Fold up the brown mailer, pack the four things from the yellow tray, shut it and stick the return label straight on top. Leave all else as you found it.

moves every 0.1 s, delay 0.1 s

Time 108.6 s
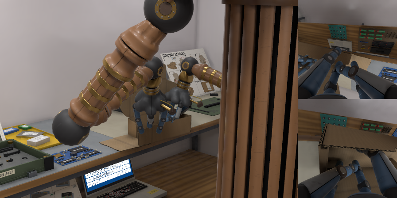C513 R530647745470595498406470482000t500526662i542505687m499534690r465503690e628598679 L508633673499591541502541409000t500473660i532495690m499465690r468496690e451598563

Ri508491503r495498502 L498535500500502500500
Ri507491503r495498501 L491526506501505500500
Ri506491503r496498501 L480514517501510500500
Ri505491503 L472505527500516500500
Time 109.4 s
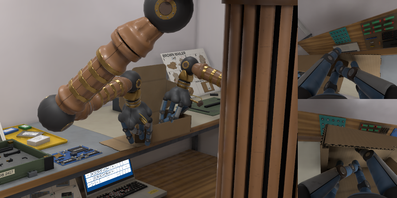C513 R530646745470595495406470483000t500526662i539505690m499534690r465503691e628597680 L496645687512592537469539413000t500472660i532495690m499465690r468496690e439587568

Ri505492502r497498500 L500498500
Ri504492501 Lt500500499m500504499
Ri502492501 Lt500500499
Rr500498500 Lt500497497m500504499
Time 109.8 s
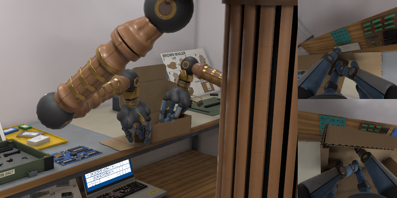C513 R530646745470595495406470483000t500526662i537505691m499534690r464503690e628597680 L495644687513592537468539414000t500474661i532495690m499466690r468496690e438585569

Ri501492500r501498500 Lt500497497
Rr501498500 L500500501500501501500m499504499
Ri499492500r502498500 L499499511499511502500t500498498e492485517
Ri497493500 L498498524498523504500e487470536
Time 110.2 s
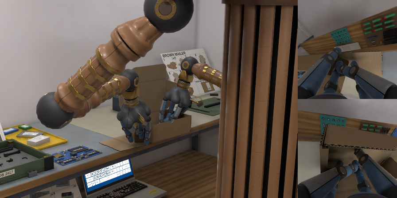C513 R530646745470595496406470483000t500526662i536505691m499534690r465503690e628597680 L496644688513592536465538415000t500473661i532495690m499467689r468496690e438585570

Ri500493500r504498499 L499495530498529506500m500504499e489464546
Ri499493500 L504493529498530508500m500502499e496465549
Ri499493499r503498499 L510491525498529511500t500498498m500500499e502466550
Ri500493499r505498499 L515490521499528514500e507467549
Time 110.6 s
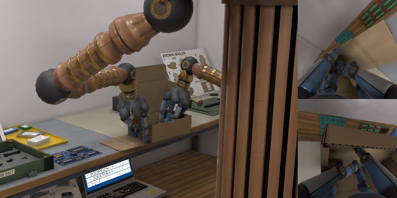C513 R530646745470595495406470483000t500526662i538505691m499534690r465503690e628597680 L496642699516595526428530437000t500473661i532495690m499468689r468496690e434571587

Ri496493499 L519490517500528514500t500499498m500499499
Ri495493498r505498499 L520492514500528513500m500500499
Ri498493499r506498499 L521495510500529511500m501499500
Ri495493498r507498498 L522498506501529509500t500499498m501497501
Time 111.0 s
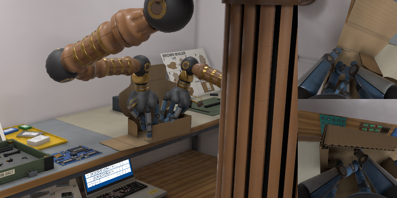C513 R530646745470595496406470483000t500526662i534505690m499534690r465504690e628598680 L503639707506598520404512474000t500473659i532495690m498468688r468496690e438558607

Ri499494499r507498498 L516499503501520505500t500499500m503498501e506488515
Ri497495498 L509500500t500498498
Ri500497498r504496499 L497486501t500499499
Ri504498499 L488468503m504497501
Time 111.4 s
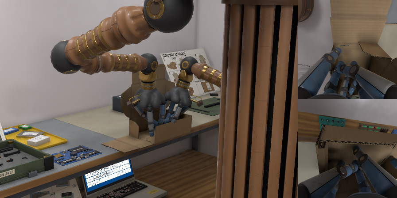C513 R530646744471596493406471482000t500526662i533503690m499534690r472504688e627597681 L507636708505598520400506497000t500473660i532495690m498468688r468496690e440551614

Ri503498498 L483465500501496499500m503499501
Ri501498498r499497501 L487475493502490498500t500498498e485492487
Ri500498499r498496501 L488486481503481496500t500499500m500501500e483503477
Ri498498500r496496501 L489491472504474495500m499503499
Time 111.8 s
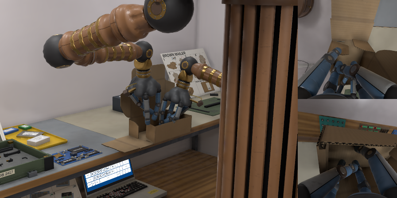C513 R530647744471596494406471482000t500526662i538504688m499534690r475505688e627597681 L502624707505597523401508487000t500473659i532495690m500466689r468496690e435547611

Ri497498500r494495501 L488494465505472494500t500499499m499504498
Ri496499500r496495501 L489497462505471494500t500499499m500503499
Ri496499501r493494502 L490499464505471494500m500501500
Ri495500501r492494502 L493502467506472494500t500499499m500499500
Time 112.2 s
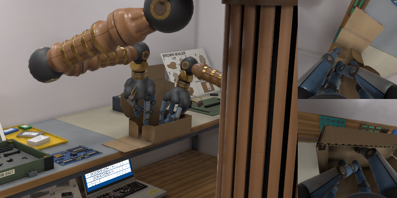C513 R530647744471596494406471482000t500526662i537504688m499534690r473505688e628597680 L497622692502595532417519448000t500473660i532495690m499467688r468496690e428555594

L496508469509473496500
Ri495500500r491494502 L499512470512473498500m500501500e508537459
Rr490494502 L503516471514474498500t500499499m500500501e514540460
Ri495501500 L505519472514474499500m500501500e521543461
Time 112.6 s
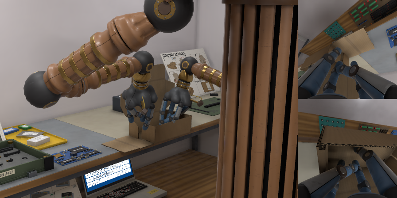C513 R530647744471596493406470482000t500526662i534503689m499534690r472504689e627597681 L495625678491588546446535423000t500472659i532495690m499466689r468496690e429571575

Ri494501499r490493502 L507523473514474499500t500498499m500501500e528544464
Ri494502499 L510527475515474499500e532542468
Ri495502499 L511531476515473499500e536540472
Ri495503499 L512532478514474499500
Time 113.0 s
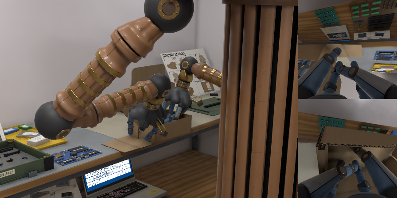C513 R530646743471596493406471481000t500526662i533503690m499534690r471504689e627597681 L498634667473577558479554418000t500472659i532495690m499465689r468496690e440589558

L509522486509483500500
L505510495
Ri496502499
Rr490493503
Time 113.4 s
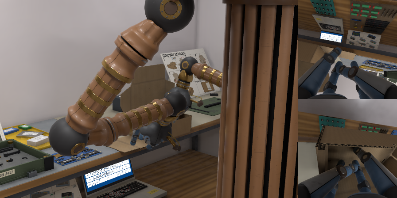C513 R530647744471596494406471481000t500526662i531506690m499534690r471504688e627597681 L501641662462571560496563423000t500471659i532495690m499464689r468496690e450599552

L500499501500500500500t500498499
Rr487493503 L498486516502496497500
Rr484493503 L495470536505493493500t500499499
Ri497499500 L493467546507491490500t500499499
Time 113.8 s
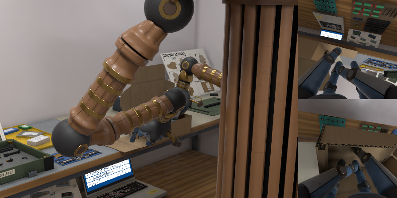C513 R530647744471595494406470482000t500526662i531507689m499534690r473504688e628597680 L499635670462571560504566425000t500471659i532495690m499464690r468496690e455602555

Ri497498500r482492504 L492471547507491490500
Ri499498500 L490480546506493493500
Ri492497498r480492504 L489488546505495496500e513503528
Ri499497499r478492504 L487493546e503495531
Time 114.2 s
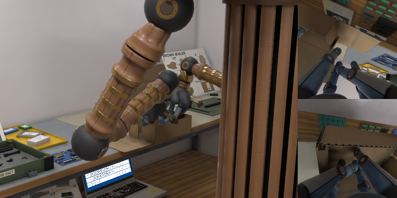C513 R530647744470595495406470482000t500526662i530507690m499534690r475504688e628597680 L496626688463571560519569431000t500471659i532495690m499464690r468496690e464607562

Ri502497500r473492504 L485495545e497490531
Ri508498501r470492504 L483496536e493489523
Ri509498501r469492504 L481498526e492491513
Ri511498501r472492504 L480499517e491493505
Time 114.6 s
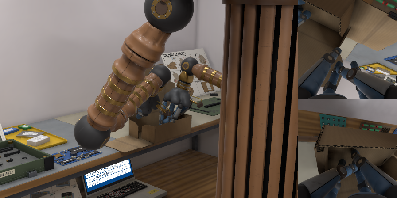C513 R530647744470595497406470482000t500526662i522506688m499534690r476504688e628598679 L489624705463570561521570432000t500471659i532495690m499464690r468496690e464603576

Ri513498501r472492504 L481500512e491494501
Ri514498501r473492503 L483500511m500503500e492495502
Ri511498501r473492503 L486500514e494494506
Ri508498501r471491503 L492500510m499504500
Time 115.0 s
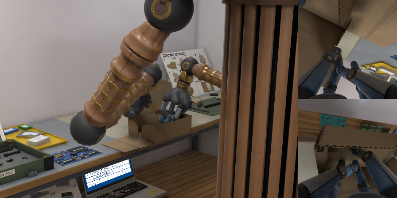C513 R530647744470595497406470482000t500526662i527505687m499534690r474504689e628598679 L481624711463570561520571432000t500471660i532495690m500465690r468496690e460600578

Ri509498502 Lt500499499
Ri508498503r470491503 L505500487t500499499
Ri510498503r469491503 L511501470m500504499e505512476
Ri508498503r468491502 L516503460500501501500t500499499m500506498e506514469
